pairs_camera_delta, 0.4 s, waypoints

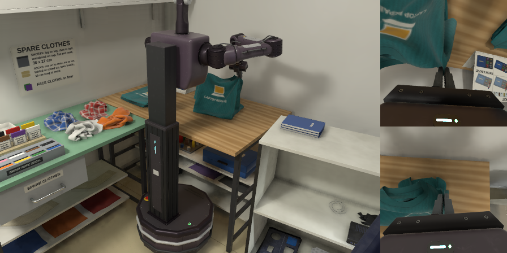R 328 -331 2080, 23 60 77, 87 22 -44, 4. L 85 -395 2202, 23 59 77, -87 -23 44, 4. Base. Camera 1661, 2 -90 -43

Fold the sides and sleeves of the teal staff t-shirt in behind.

R: position x=-1 y=-1 z=-1 rotation rx=+0.1 ry=+0.1 rz=+0.0 grip=+2 | L: position x=-1 y=-1 z=-1 rotation rx=-0.2 ry=-0.1 rz=+0.0 grip=-4 | base forward=+0 left=+0 turn_left=+0.0
